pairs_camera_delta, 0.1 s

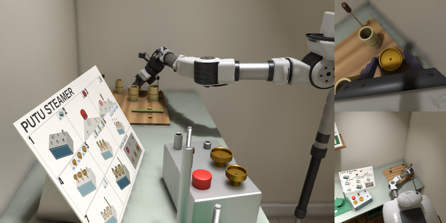R -154 -115 1448, -63 58 52, 40 -32 86, 73. Camera 473, 6 -93 -37

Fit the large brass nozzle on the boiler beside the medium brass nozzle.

position x=-1 y=+2 z=+1 rotation rx=+0.1 ry=+0.0 rz=+0.0
